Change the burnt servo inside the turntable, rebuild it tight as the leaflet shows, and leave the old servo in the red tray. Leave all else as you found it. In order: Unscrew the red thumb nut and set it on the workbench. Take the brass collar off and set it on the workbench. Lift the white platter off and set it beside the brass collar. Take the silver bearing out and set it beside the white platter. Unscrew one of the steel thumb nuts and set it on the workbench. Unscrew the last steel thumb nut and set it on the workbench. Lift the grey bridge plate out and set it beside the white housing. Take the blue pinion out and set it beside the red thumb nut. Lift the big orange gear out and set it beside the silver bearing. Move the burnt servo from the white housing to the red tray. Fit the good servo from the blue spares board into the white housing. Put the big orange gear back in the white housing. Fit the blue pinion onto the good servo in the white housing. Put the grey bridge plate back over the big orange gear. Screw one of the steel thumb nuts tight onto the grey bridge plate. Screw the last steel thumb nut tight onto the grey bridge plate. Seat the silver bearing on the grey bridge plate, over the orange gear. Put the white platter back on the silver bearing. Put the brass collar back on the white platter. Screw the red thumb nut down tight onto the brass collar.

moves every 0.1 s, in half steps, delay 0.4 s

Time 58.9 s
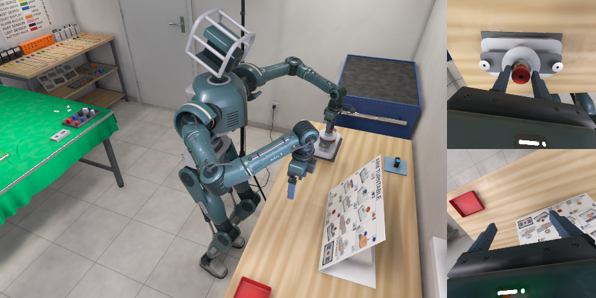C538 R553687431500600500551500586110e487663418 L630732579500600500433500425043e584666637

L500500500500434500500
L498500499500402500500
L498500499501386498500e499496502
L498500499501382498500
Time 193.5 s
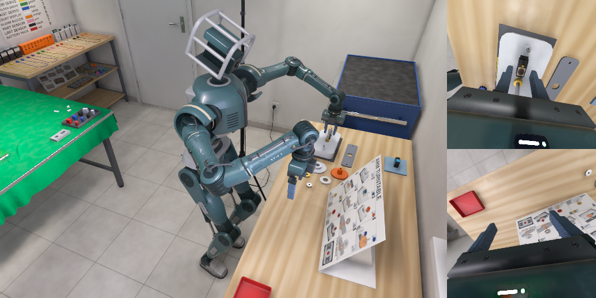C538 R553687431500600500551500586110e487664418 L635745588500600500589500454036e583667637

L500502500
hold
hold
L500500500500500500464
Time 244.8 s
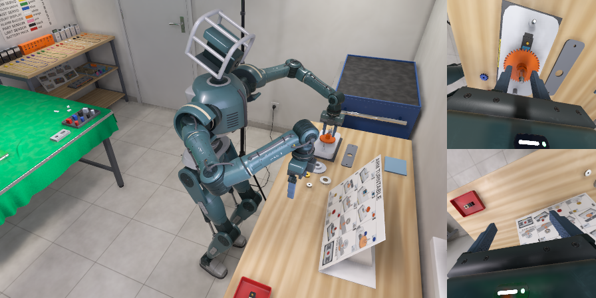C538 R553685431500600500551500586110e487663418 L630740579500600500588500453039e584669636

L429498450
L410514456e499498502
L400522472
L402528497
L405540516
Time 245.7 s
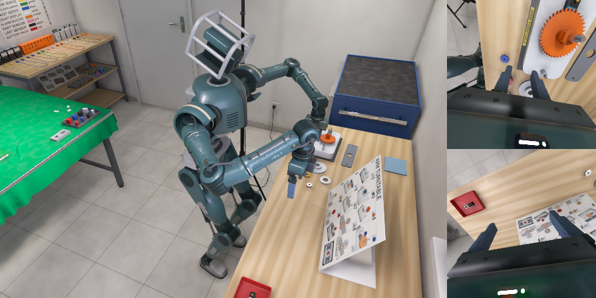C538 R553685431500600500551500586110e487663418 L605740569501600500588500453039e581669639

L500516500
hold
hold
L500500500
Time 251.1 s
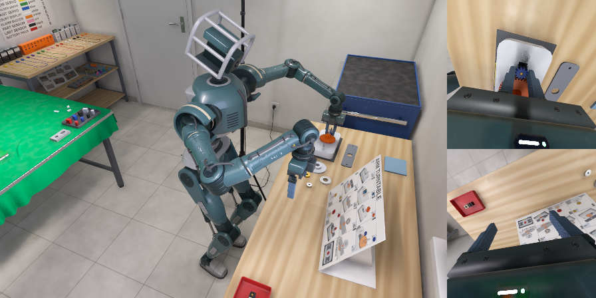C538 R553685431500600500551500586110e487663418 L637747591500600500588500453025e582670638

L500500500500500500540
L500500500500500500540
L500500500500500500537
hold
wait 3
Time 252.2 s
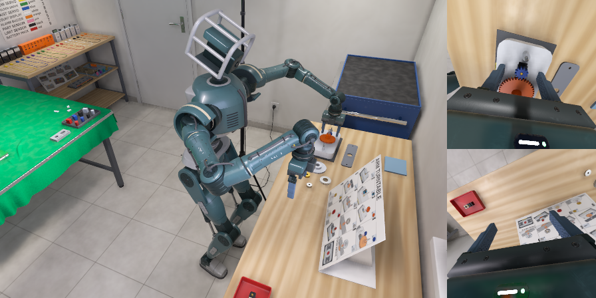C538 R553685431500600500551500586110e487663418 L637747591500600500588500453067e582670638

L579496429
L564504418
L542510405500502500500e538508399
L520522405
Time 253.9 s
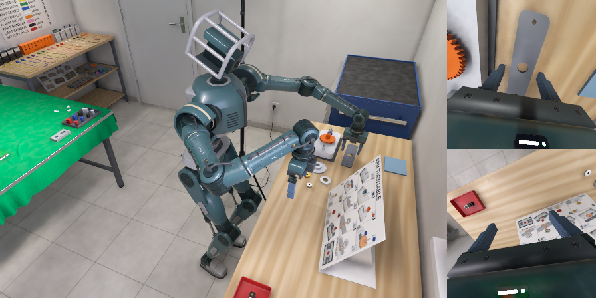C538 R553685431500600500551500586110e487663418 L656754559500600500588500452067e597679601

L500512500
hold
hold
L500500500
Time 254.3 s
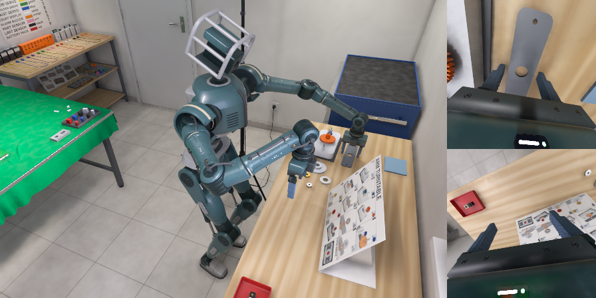C538 R553685431500600500551500586110e487663418 L657760559500600500588500453067e597682597

hold
L500500500500500500476
hold
hold
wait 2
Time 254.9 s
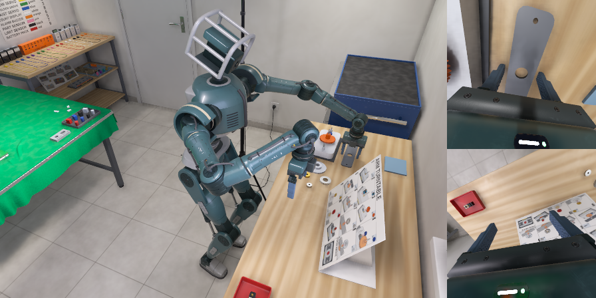C538 R553685431500600500551500586110e487663418 L657760559500600500588500453066e597682597

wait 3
L500484500
L500466500
L502442501
L500426500e506458521
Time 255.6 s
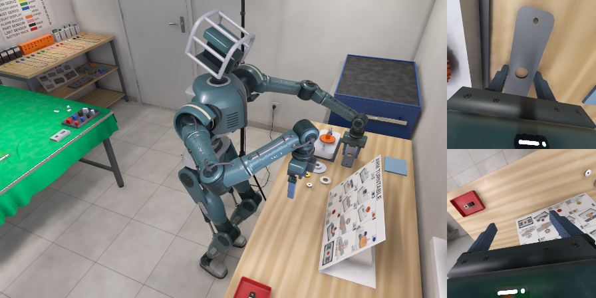C538 R553685431500600500551500586110e487663418 L657760559500600500588500453053e597682597

L500416500
L497416501
L487416509
L472418522
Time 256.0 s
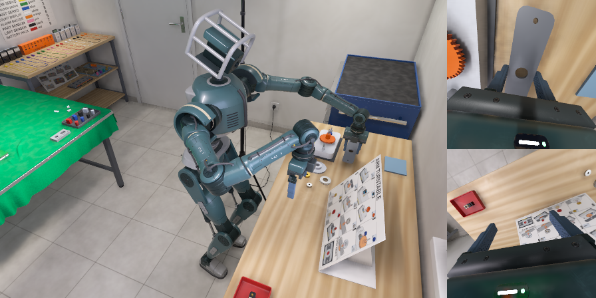C538 R553685431500600500551500586110e487663418 L657749559500600500588500453053e597676602

L448442539
L428470552e467480595
L420488559e460486596
L421498557e456494585
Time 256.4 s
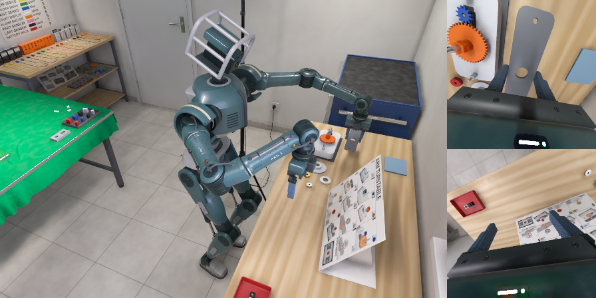C538 R553685431500600500551500586110e487663418 L655733561500600500588500453053e597670606

L434502548
L449504537
L472512522
L492516507
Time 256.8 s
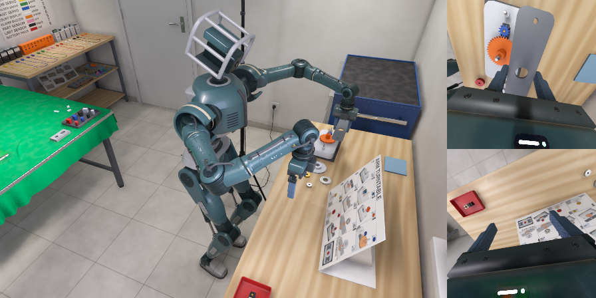C538 R553685431500600500551500586110e487663418 L640726572501600500588499453053e590665626

L500512500
L501506498500498500500
hold
hold
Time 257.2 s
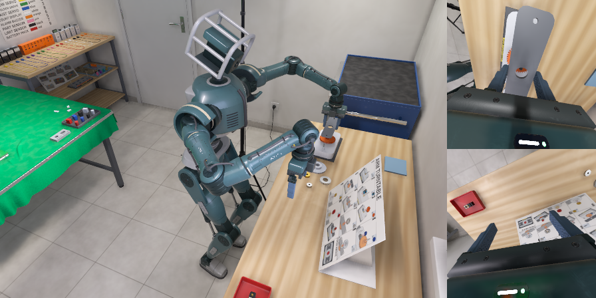C538 R553685431500600500551500586110e487663418 L631729579500600500588500453053e583665637

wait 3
L497514501500502500500
L496532503
L496542503
L500542500
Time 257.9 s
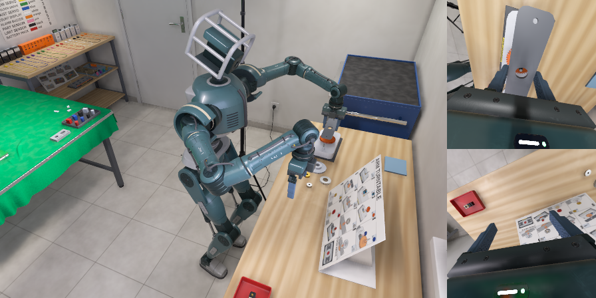C538 R553685431500600500551500586110e487663418 L631729579500600500589500454053e583666637

L500536500
L500524500
L500516500
L500510500
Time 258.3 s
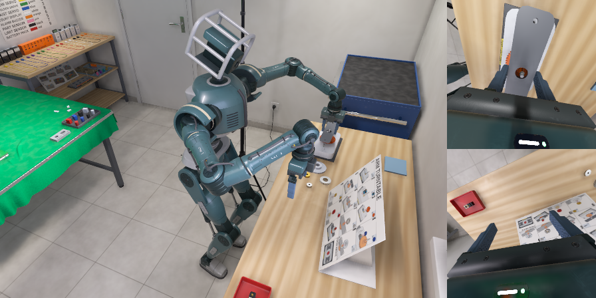C538 R553685431500600500551500586110e487663418 L630738579500600500588500453053e584668636

L500508500
hold
hold
hold
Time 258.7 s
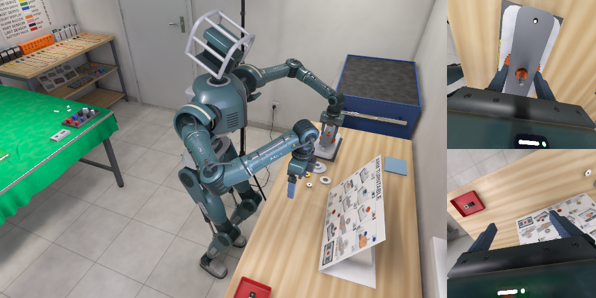C538 R553685431500600500551500586110e487663418 L630741579500600500588500453053e584669636

L500506500
L500512500
L500514500
L500510500
hold
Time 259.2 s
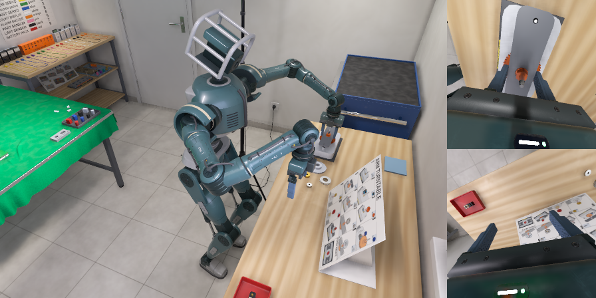C538 R553685431500600500551500586110e487663418 L630742579500600500588500453053e584669635

hold
hold
hold
L500502500500500500514
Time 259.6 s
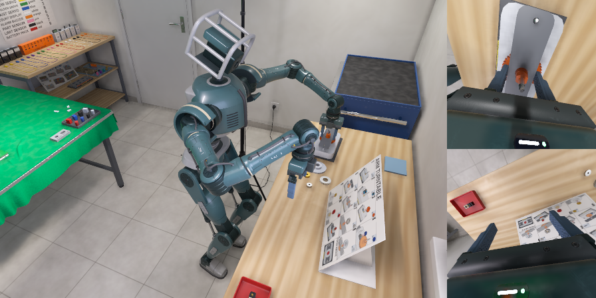C538 R553685431500600500551500586110e487663418 L630745579500600500588500453053e584670635

hold
L500500500
hold
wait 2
L499480497500498500500
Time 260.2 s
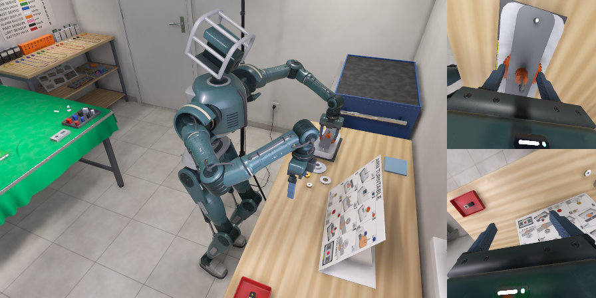C538 R553685431500600500551500586110e487663418 L630745579500600500588500453067e584670635

L495460491500492500500
L483452467500466500500
L467458440500440500500e513488482
L459480420501420498500e523492467
L452504412501408498500e529498454
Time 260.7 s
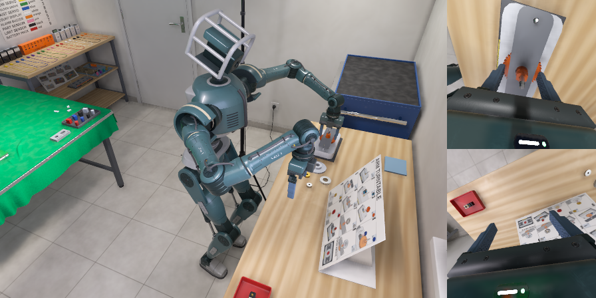C538 R553685431500600500551500586110e487663418 L630740578500600500590500455067e584669636

L450514407500404500500
L449514404500400500500
L449514404500398500500
L447514403498398499500
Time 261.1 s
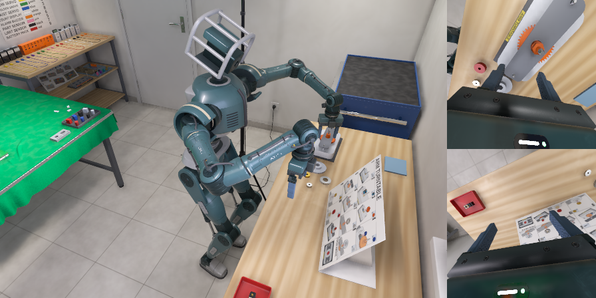C538 R553686431500600500551500586110e487663418 L621736562501600500600499510067e588667629

L445514402498398499500e524510418
L449514404498398499500
L449514404500398500500
L447514403500398500500
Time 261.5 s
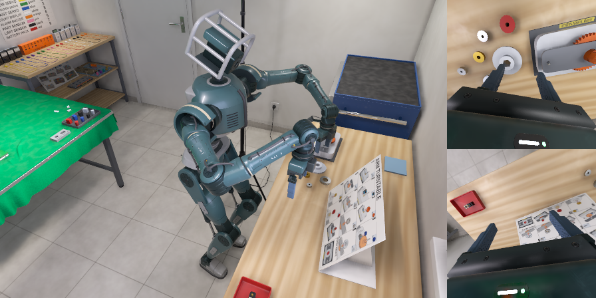C538 R553685431500600500551500586110e487663418 L610739541500600500565499576067e595671614

L450512407498404499500e502516410
L454514416498412499500
L463526433498428499500
L475540455498450499500
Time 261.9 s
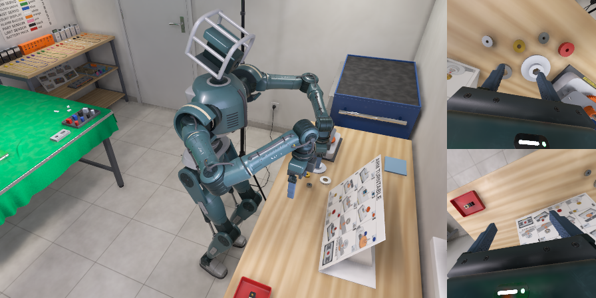C538 R553685431500600500551500586110e487663418 L598742520500600501494499600067e598674593

L488540479498476499500
L496530494500492500500
L500516500
L500506500
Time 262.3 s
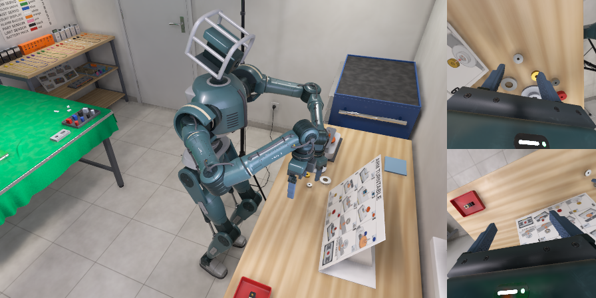C538 R553685431500600500551500586110e487663418 L590748505500600500444500583067e597679579

hold
hold
hold
hold
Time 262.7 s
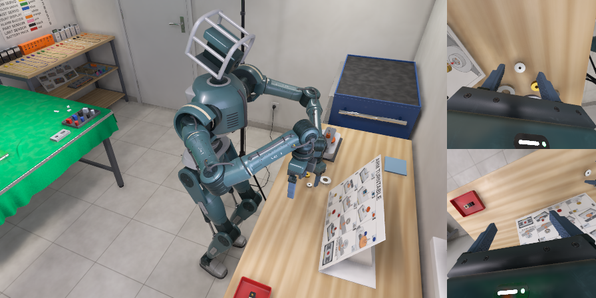C538 R553685431500600500551500586110e487663418 L590752504500600500441500581067e596682577

L503510499500500500471
L504524500
L504532500
L503532499
L500524500
L500516500
L500508500
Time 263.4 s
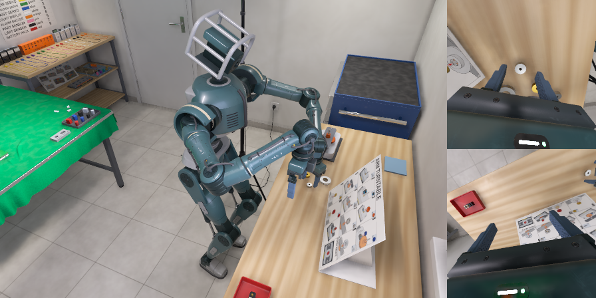C538 R553685431500600500551500586110e487663418 L590755504500600500441500581051e596684577

hold
hold
hold
hold
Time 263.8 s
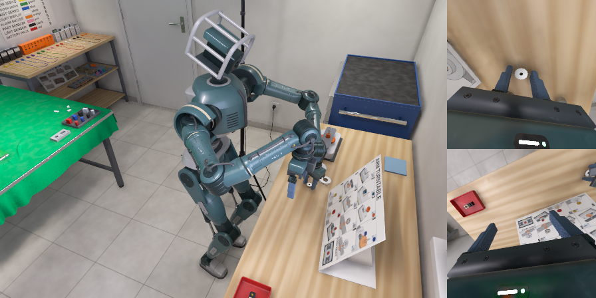C538 R553685431500600500551500586110e487663418 L591760504500600500441500581038e595686576

L500500500500500500476
hold
hold
hold
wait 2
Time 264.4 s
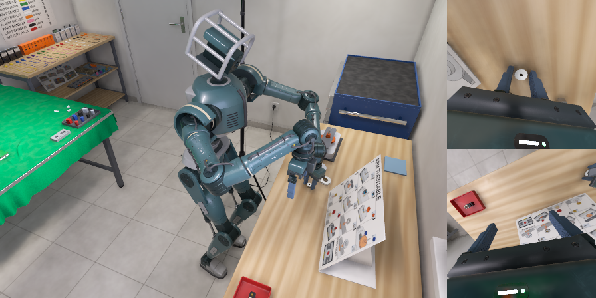C538 R553685431500600500551500586110e487663418 L591760504500600500442500581026e595686576

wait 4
L499500502
hold
hold
hold
L502484501e505484504
L504462506500498500500
L512440521500490500500
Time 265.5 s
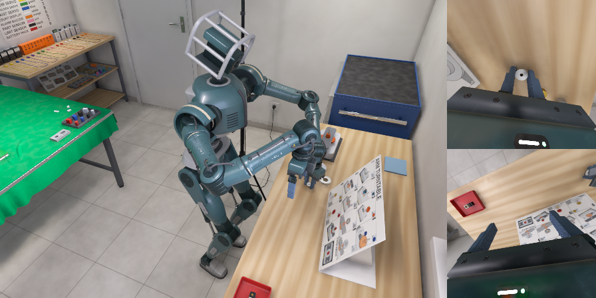C538 R553685431500600500551500586110e487663418 L591760504500600500442500581025e595686577

L522430542500480500500
L535440566500470500500
L546458584500462500500
L550468593500458500500e500476591
L550472593500456500500e494474590
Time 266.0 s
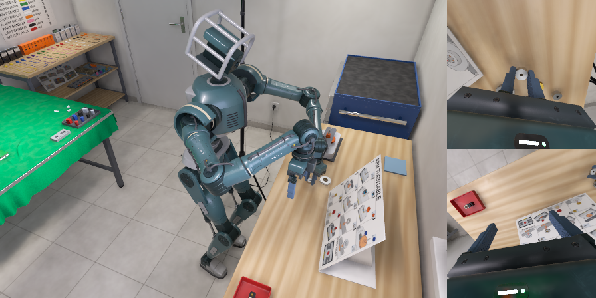C538 R553685431500600500551500586110e487663418 L592750507500600500437500578025e597680583

L548472592502458501500e488478583
L550472593502458501500e483482581
L548472592500458500500e478484576
L548472592500458500500e474482576
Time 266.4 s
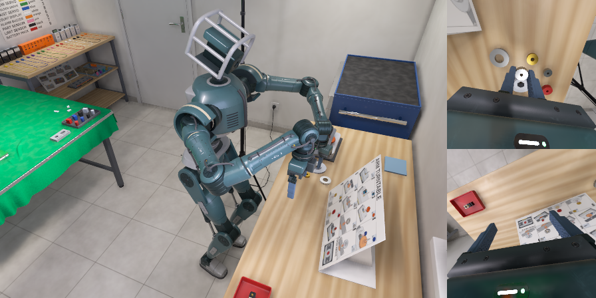C538 R553685431500600500551500586110e487663418 L602741526500600499418501557025e597674603

L549472591500458500500
L551472592502458501500
L548472592502458501500
L548472592501458498500
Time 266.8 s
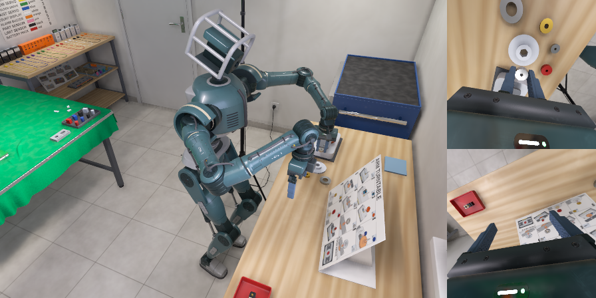C538 R553685431500600500551500586110e487663418 L613735546500600499404500527025e592670621

L550472593501458498500
L550472593500458500500
L550474593502456501500
L548482590502458501500e481488524
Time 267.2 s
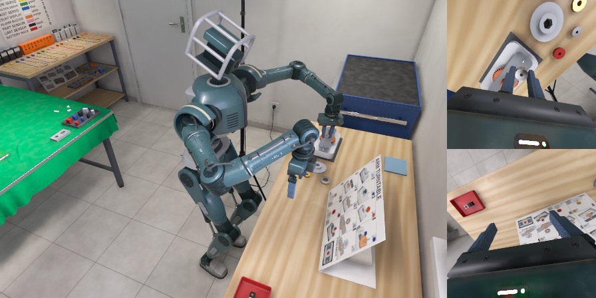C538 R553685431500600500551500586110e487663418 L624729566500600500400500496025e586668633

L541512580501464498500
L533546565501472498500
L520566536503484499500
L507564512
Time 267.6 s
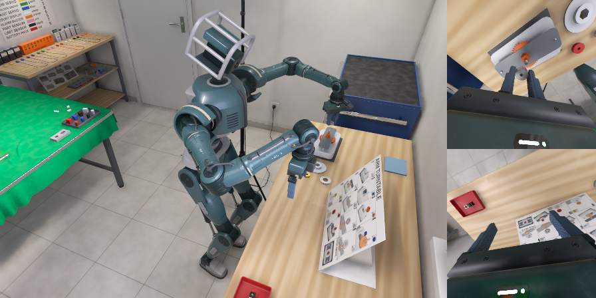C538 R553685431500600500551500586110e487663418 L635723587499600500407499463025e580666640

L500548500
L498528499498500499500
L500514500
L500506500
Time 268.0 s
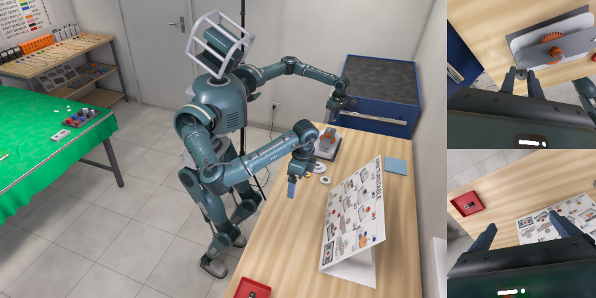C538 R553685431500600500551500586110e487663418 L641733598500600500415500448025e580668641

hold
hold
hold
hold
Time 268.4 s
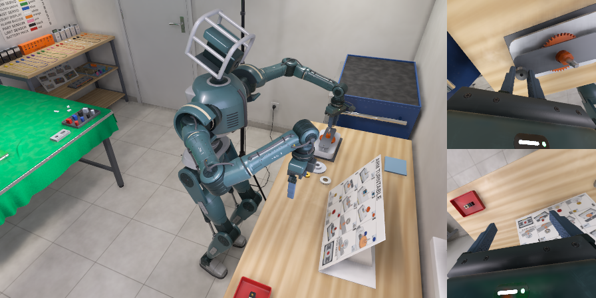C538 R553685431500600500551500586110e487663418 L641739598500600500415500448025e580669641

hold
L500508500
L500514500
L500514500
L500510500
L500506500
hold
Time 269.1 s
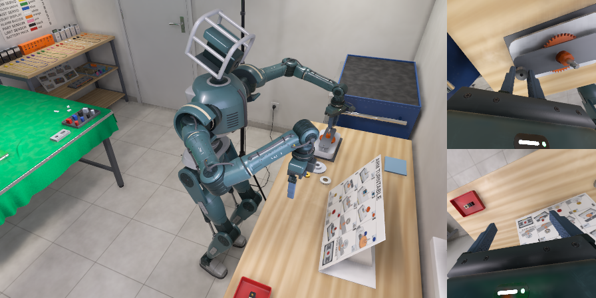C538 R553685431500600500551500586110e487663418 L641740598500600500415500448025e580670640

hold
L500504500500510500500
L500504500500528500500
L500504500501564503500
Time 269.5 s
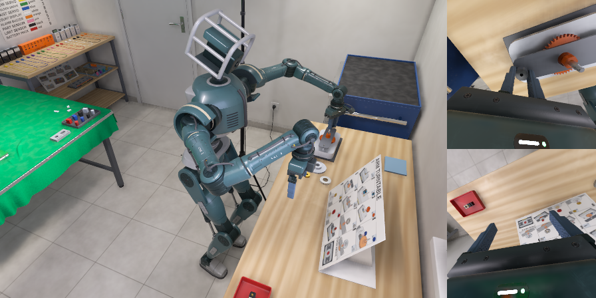C538 R553685431500600500551500586110e487663418 L641741598500600500415500448025e580670640

L500504500501598503500
L500504500499612502500e500498500
L500504500499616502500
L498504499499616502500
